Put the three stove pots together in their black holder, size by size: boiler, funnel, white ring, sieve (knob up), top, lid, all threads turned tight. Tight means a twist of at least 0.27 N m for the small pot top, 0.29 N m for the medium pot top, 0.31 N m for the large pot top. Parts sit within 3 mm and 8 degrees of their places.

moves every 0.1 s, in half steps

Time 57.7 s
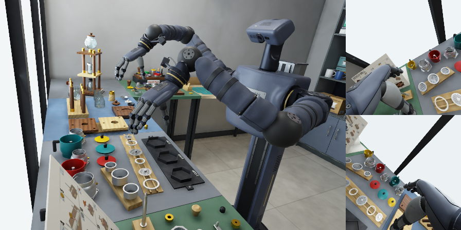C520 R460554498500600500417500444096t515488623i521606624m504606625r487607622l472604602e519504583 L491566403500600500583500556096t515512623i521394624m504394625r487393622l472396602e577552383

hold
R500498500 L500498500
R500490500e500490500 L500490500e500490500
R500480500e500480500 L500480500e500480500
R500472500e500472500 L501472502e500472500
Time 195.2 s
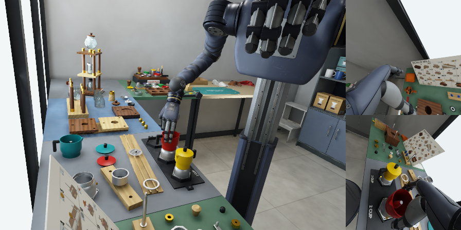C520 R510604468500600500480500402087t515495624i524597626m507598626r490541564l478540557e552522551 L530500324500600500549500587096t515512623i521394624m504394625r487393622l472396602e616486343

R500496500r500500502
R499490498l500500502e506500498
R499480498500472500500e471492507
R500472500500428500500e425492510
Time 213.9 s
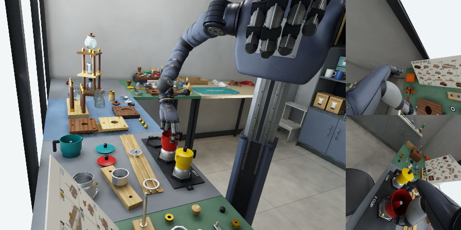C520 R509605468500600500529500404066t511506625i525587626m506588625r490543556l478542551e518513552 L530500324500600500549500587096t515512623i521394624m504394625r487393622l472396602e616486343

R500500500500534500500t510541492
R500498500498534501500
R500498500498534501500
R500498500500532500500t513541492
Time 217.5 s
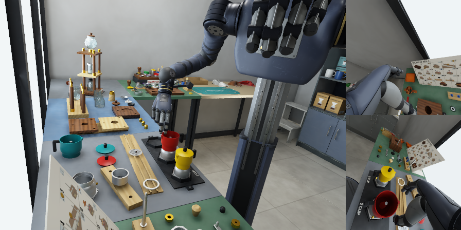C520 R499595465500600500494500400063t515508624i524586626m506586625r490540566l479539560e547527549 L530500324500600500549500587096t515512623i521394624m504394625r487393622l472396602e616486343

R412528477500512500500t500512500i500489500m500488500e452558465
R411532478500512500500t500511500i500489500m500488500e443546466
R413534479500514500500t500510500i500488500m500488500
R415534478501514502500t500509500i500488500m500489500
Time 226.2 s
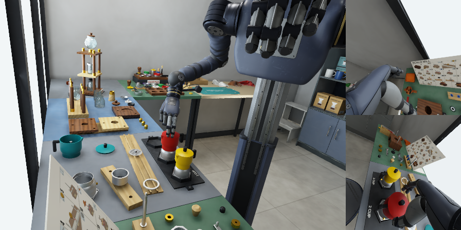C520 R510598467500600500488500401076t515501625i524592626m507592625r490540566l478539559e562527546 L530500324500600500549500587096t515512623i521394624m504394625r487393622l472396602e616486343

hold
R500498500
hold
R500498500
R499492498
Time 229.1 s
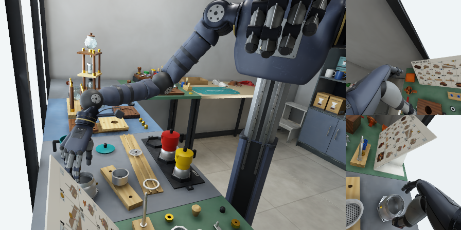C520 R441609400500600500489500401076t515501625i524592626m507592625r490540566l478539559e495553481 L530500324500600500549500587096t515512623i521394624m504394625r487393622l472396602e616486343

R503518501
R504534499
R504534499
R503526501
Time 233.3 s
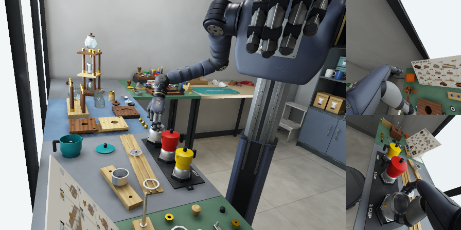C520 R494609500500600499489499401056t514511624i524582625m506583625r490543555l478542551e563530544 L530500324500600500549500587096t515512623i521394624m504394625r487393622l472396602e616486343

hold
hold
hold
R500502500
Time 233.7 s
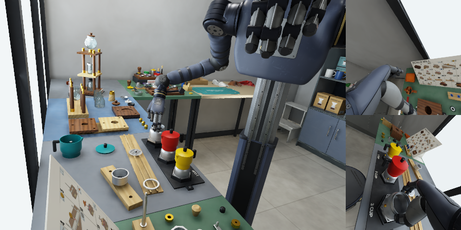C520 R494610500500600500489500401056t514511624i524582625m506583625r490543555l478542551e563530544 L530500324500600500549500587096t515512623i521394624m504394625r487393622l472396602e616486343

R500506500
R500508500
R500508500
R500508500
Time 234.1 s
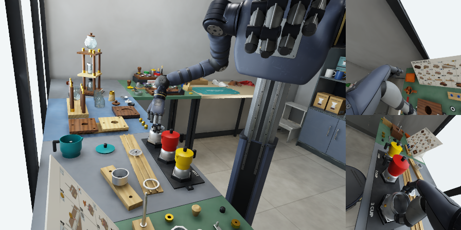C520 R494611500500600500489500401056t514511624i524582625m506583625r490543555l478542551e562531543 L530500324500600500549500587096t515512623i521394624m504394625r487393622l472396602e616486343

R500508500
R501508502
R501508502
R500510500
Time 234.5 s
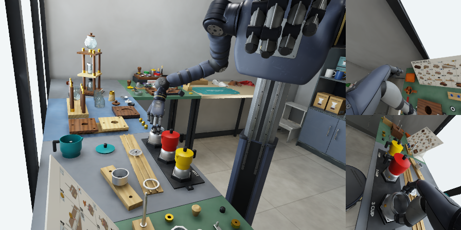C520 R494613500500600500489500401056t514511624i524582625m506583625r490543555l478542551e562532543 L530500324500600500549500587096t515512623i521394624m504394625r487393622l472396602e616486343

R502510499
R502508499501500502500
R500508500
R500506500
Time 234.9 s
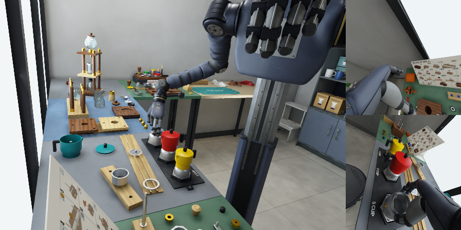C520 R494616500500600500489500401056t514511624i524582625m506583625r490543555l478542551e562533542 L530500324500600500549500587096t515512623i521394624m504394625r487393622l472396602e616486343

R500500500
hold
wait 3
Rt503527496i498488499m501484497
Rt502526496m501485497
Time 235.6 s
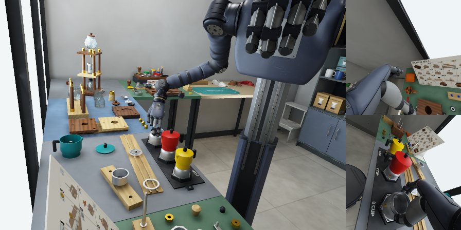C520 R494615500500600500489500401056t515511624i524582625m506583625r490543555l478542551e562533542 L530500324500600500549500587096t515512623i521394624m504394625r487393622l472396602e616486343

Rt501513499i499494500m500493499
Rt499500500i501500500m499500500
Rt499499500i500502500m499502500
R500500500t500498500i500503500m500503500
Rt500497500i500504500m500504500
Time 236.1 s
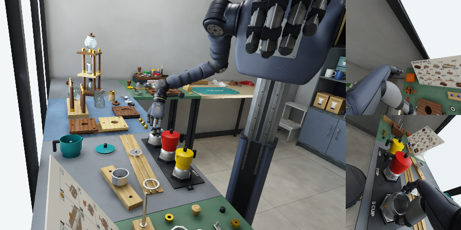C520 R494615500500600500489500401062t515508624i524585626m506585625r490543555l478542551e562533542 L530500324500600500549500587096t515512623i521394624m504394625r487393622l472396602e616486343

Rt500494500i500505500m500506500r500498502l500499502
Rt500496500m500503500r500499503l500499503
Rr500498507l501498506
R500498500l501499503
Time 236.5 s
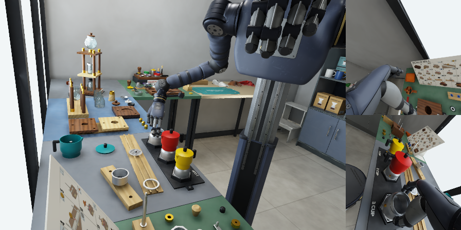C520 R494615500500600500489500401070t515504624i524589626m506589625r490541559l478541554e562533542 L530500324500600500549500587096t515512623i521394624m504394625r487393622l472396602e616486343

Rt500501500r500499503
R499478496r500500502l500500502
R498450489r500500502
R490442463r500499503
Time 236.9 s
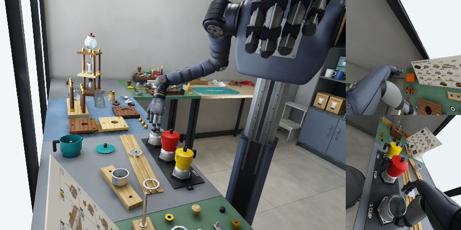C520 R494608498500600500488500401069t515505624i524589626m506589625r490541564l478540557e563531544 L530500324500600500549500587096t515512623i521394624m504394625r487393622l472396602e616486343

R478454428r500500502l500500502
R469474403r500500502
R466492395
R466504393l501499501e442556464
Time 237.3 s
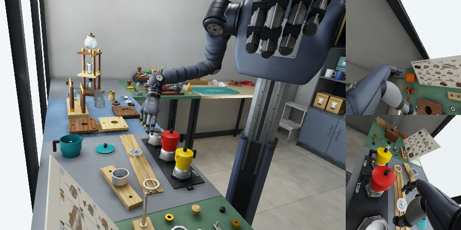C520 R487604477500600500489500401069t515505624i524589625m506589625r490540566l478540559e554536542 L530500324500600500549500587096t515512623i521394624m504394625r487393622l472396602e616486343

R466506393e443560454
R467506394e439556449
R469506393e439552442
R469506393e439550435
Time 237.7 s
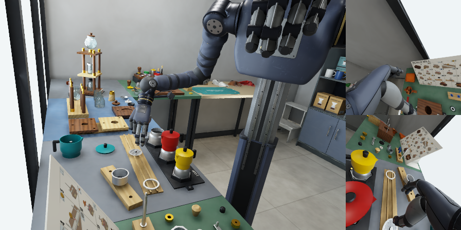C520 R480606454500600500489500401069t515505624i524589625m506589625r490540566l479539559e541548531 L530500324500600500549500587096t515512623i521394624m504394625r487393622l472396602e616485343

R466506393e440548429
R466506393e443544423
R467506394e445536419
R469508396e449530416
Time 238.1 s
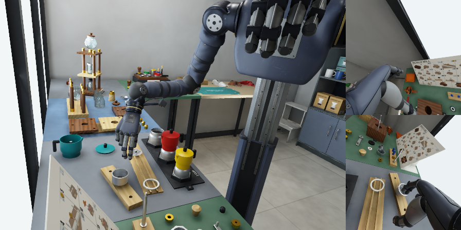C520 R473607430500600501489501401069t515505624i524589625m506589625r490540566l479539559e528558514 L530500324500600500549500587096t515512623i521394624m504394625r487393622l472396602e616486343

R470512398498498501500e454526413
R475518416
R481524440
R491520465
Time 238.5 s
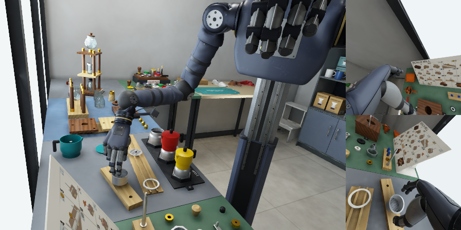C520 R468611415500600500490500401069t515505624i524589625m506589625r490540566l479539559e520562498 L530500324500600500549500587096t515512623i521394624m504394625r487393622l472396602e616486343

R497508488
hold
hold
hold
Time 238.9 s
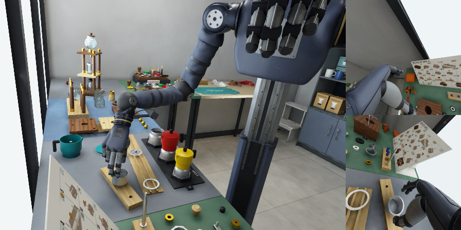C520 R468612413499600500490500401069t515505624i524589625m506589625r490540566l479539559e519562497 L530500324500600500549500587096t515512623i521394624m504394625r487393622l472396602e616486343

hold
R501518502
R502534503
R502536503
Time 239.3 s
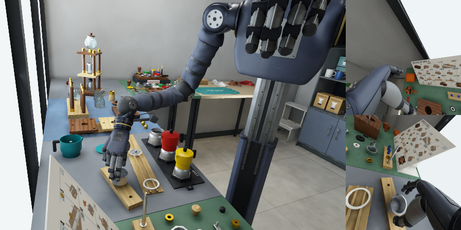C520 R468617414500600500490500401069t515505624i524589625m506589625r490540566l479539559e520562497 L530500324500600500549500587096t515512623i521394624m504394625r487393622l472396602e616486343

R500528500
R500516500500500500500
hold
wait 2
Rt500508500i500492500m500492500
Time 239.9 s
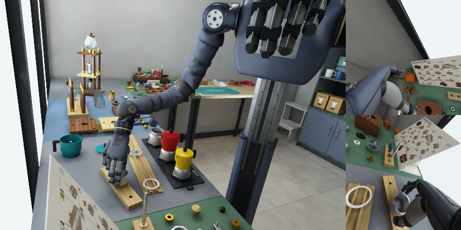C520 R468620414500600500490500401069t515505624i524589625m506589625r490540566l479539559e520562496 L530500324500600500549500587096t515512623i521394624m504394625r487393622l472396602e616486343

Rt500512500i500488500m500488500
Rt500511500i500488500m500488500
Rt501500500i499500500m500499500
Rt501504500i499499500m500499500r500500499l500500499
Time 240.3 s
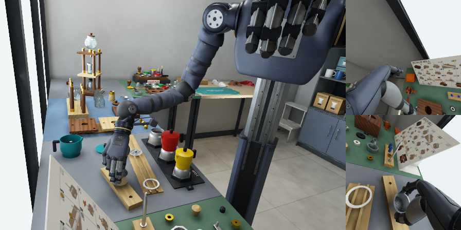C520 R468620414500600500490500401050t515513625i524579626m506578625r490540566l479539559e520562496 L530500324500600500549500587096t515512623i521394624m504394625r487393622l472396602e616486343

Rt501506499i499498499r500500497l500500497
R500482500t500507499i500496499m500497499l501500497
R500452500t500507499i500495499m500496499r500500497
R505434518i500495500m500496499r500500497l501501498e501494523
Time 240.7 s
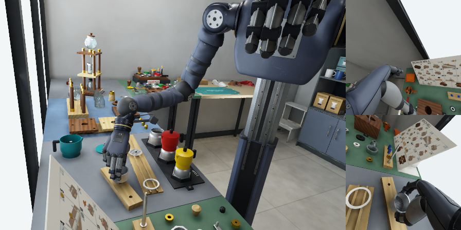C520 R468615414500600500489500401048t515515624i524579625m506578625r490540563l479539557e520562497 L530500324500600500549500587096t515512623i521394624m504394625r487393622l472396602e616486343

R516434552l500500498e516490549
R525450580r500500497l500500498
R530470595r500500497l500500498
R532482601
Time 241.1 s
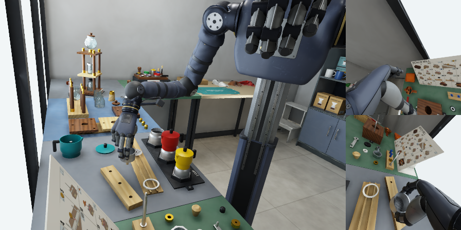C520 R472604429499600500489500401048t515515624i524579625m506578625r490540560l479539554e525558512 L530500324500600500549500587096t515512623i521394624m504394625r487393622l472396602e616486343

R531488600e552468578
R531490600502502499500r499501499l500501499
R531490600
R531490600
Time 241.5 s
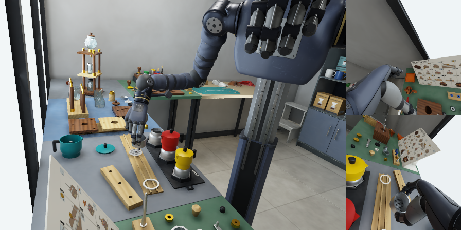C520 R479602451500600500488500401048t515515624i524579625m506578625r490541558l479540553e537550528 L530500324500600500549500587096t515512623i521394624m504394625r487393622l472396602e616486343

R532490601r500501499l500501499e559450559
R532490601e563450551
R532490601e562446545
R531490600e558444540
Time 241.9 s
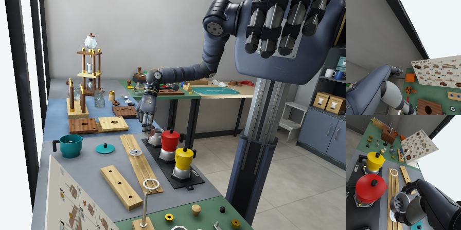C520 R486599473500600500489500401048t515515624i524579625m506578625r490541558l478541552e551539540 L530500324500600500549500587096t515512623i521394624m504394625r487393622l472396602e616486343

R529490601500502500500e557446531
R530500598
R529512594
R523526574
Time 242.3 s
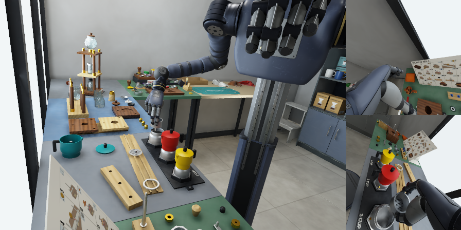C520 R492599494499600500488500401048t515515624i524579625m506578625r490541558l478541552e562528545 L530500324500600500549500587096t515512623i521394624m504394625r487393622l472396602e616486343

R512542540
R503538512
R500520500
hold
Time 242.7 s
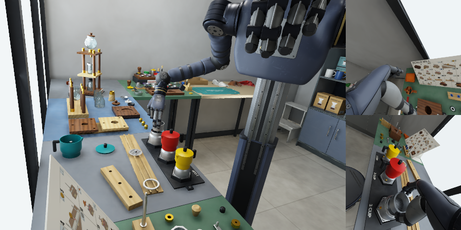C520 R494606500500600500488500401048t515515624i524579625m506578625r490541558l478541552e564529544 L530500324500600500549500587096t515512623i521394624m504394625r487393622l472396602e616486343

hold
hold
hold
R499508503t501505500i499497500m500498500r500501500
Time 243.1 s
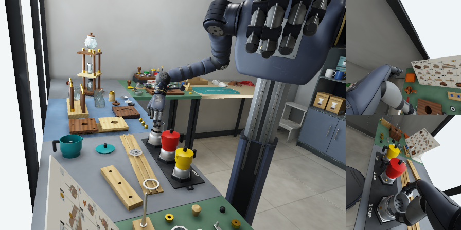C520 R494606500500600500488500401048t515515624i524579625m506578625r490541557l478541552e564529544 L530500324500600500549500587096t515512623i521394624m504394625r487393622l472396602e616486343

R499514503t500502500i500499500m500499500
R499518503t500499500i500501500m500501500r500499500
R501518502t500498500i500502500m500502500r500499500
R500518500t500499500
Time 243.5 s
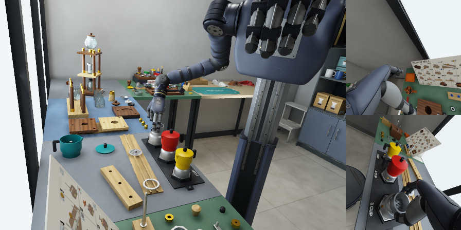C520 R494610500500600500488500401051t515513624i524580625m506579625r490541558l478541552e563531544 L530500324500600500549500587096t515512623i521394624m504394625r487393622l472396602e616486343

R500514500
R500508500
hold
hold
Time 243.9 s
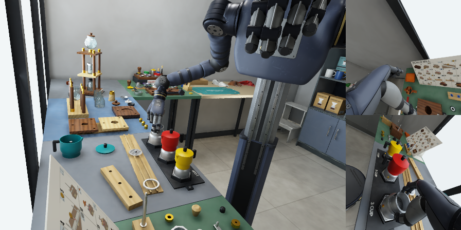C520 R494612500500600500488500401052t515513624i523581625m506580625r490541558l478541552e563532543 L530500324500600500549500587096t515512623i521394624m504394625r487393622l472396602e616486343

hold
Rt500496500i500503500m500504500
hold
Rt500497500i500503500m500503500
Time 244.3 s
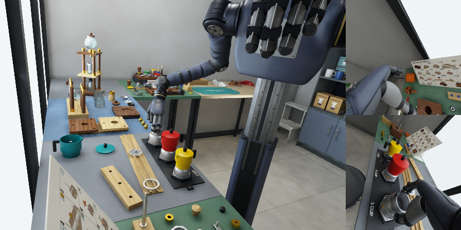C520 R494612500500600500488500401055t515511624i523582626m506582625r490541558l478541552e563532543 L530500324500600500549500587096t515512623i521394624m504394625r487393622l472396602e616486343

hold
Rr500500501l500499501
Rr500500502
Rl500500502
